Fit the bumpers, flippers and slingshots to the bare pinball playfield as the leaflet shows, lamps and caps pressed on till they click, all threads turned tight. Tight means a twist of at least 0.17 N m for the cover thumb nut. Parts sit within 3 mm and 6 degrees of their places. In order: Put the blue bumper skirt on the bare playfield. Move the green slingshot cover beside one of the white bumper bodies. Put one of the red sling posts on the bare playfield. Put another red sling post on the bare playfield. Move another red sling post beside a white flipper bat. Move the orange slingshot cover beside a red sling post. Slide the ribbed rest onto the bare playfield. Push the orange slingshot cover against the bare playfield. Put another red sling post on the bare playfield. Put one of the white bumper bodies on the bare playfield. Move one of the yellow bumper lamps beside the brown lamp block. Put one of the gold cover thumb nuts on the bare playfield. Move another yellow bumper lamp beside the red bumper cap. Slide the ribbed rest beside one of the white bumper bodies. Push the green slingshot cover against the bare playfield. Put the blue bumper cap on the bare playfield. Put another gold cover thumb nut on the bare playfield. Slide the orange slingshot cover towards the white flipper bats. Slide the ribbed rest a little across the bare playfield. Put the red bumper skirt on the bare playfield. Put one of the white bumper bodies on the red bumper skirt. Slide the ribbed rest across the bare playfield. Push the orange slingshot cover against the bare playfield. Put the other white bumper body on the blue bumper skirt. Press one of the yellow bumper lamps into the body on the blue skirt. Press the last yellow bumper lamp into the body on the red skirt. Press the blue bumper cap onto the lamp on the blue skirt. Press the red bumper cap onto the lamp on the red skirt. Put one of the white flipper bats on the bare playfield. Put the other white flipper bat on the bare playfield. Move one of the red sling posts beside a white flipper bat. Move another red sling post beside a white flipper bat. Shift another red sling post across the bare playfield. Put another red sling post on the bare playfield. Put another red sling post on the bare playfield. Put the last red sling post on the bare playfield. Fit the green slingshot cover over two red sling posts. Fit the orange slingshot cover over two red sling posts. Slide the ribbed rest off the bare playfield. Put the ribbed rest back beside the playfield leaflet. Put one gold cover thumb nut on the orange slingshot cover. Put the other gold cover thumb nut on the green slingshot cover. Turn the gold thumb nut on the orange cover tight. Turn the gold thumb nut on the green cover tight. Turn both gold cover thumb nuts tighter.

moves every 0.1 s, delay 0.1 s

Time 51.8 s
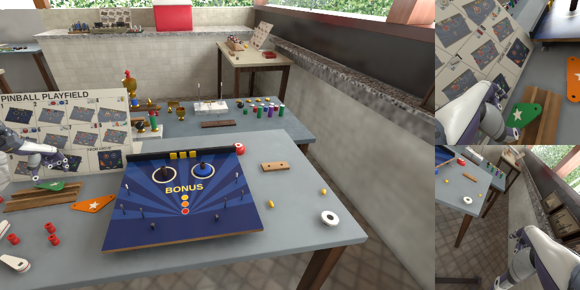C535 R629583274500600500521500598072t515488623i515606624m506544575r490541566l479539560e628578180 L363621384501598478454481413046t515495624i515411625m506456575r490460566l479461560e383547305 E517535

L499479494493501499500
L499481494492501499500
L499488496
hold
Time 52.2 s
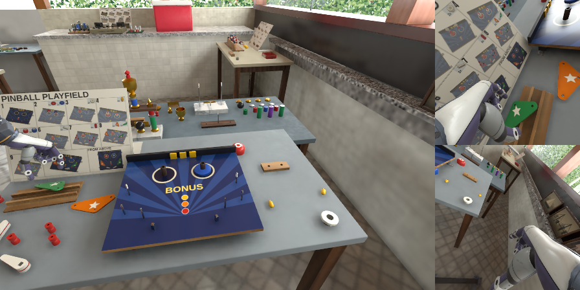C535 R629583274500600500521500598072t515488623i515606624m506544575r490541566l479539560e628578180 L363615382502596471453475415046t515495624i515411625m506456575r490460566l479461560e385545308 E517535

hold
hold
hold
L500496501e498501498
L500490500e496499497
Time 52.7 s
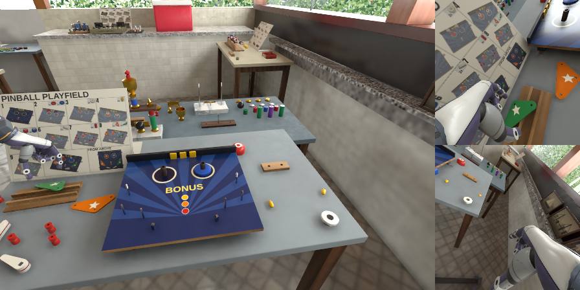C535 R629584274500600500521500598072t515488623i515606624m506544575r490541566l479539560e628578180 L363615382502596471453475415046t515495624i515411625m506456575r490460566l479461560e385546307 E517535

L500483500e496496494
L500479500
L500479500
L500485500
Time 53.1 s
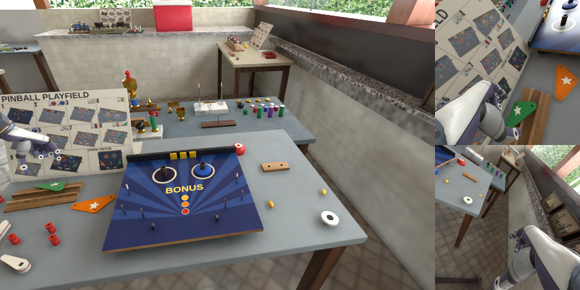C535 R629584274500600500521500598072t515488623i515606624m506544575r490541566l479539560e628578180 L363609382502596471453475415046t515495624i515411625m506456575r490460566l479461560e384544306 E517535

L501493500
L500498500
hold
hold
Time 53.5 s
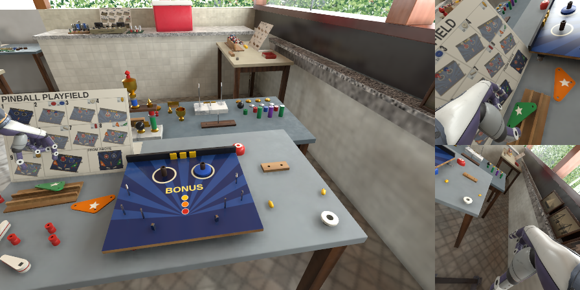C535 R629584274500600500521500598072t515488623i515606624m506544575r490541566l479539560e628578180 L363606382502596471453475415046t515495624i515411625m506456575r490460566l479461560e384543306 E517535

B499502503
B496508512
B492518525
B487529539
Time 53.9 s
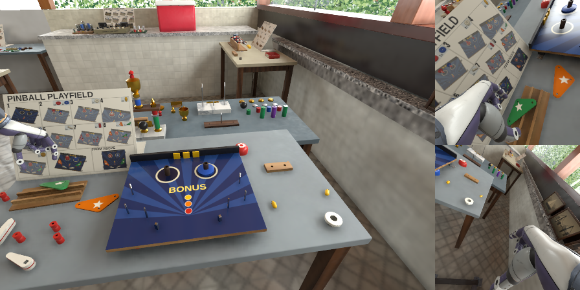C535 R629584274500600500521500598072t515488623i515606624m506544575r490541566l479539560e627578180 L362605382501596471453475415046t515495624i515411625m506456575r490460566l479461560e382543306 E517535

B483538550
B481546560
B481554569
B482560575
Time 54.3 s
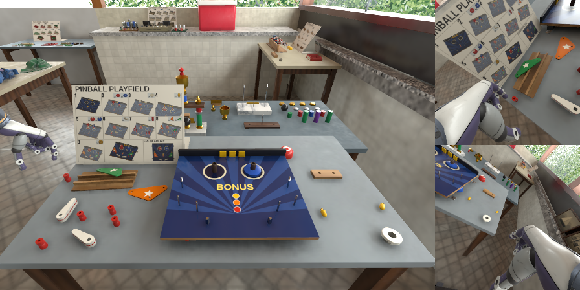C535 R629584274500600500521500598072t515488623i515606624m506544575r490541566l479539560e630578176 L363606382502596471453475415046t515495624i515411625m506456575r490460566l479461560e389543308 E517535

B484564579
B488566581
B492565578
B495562575
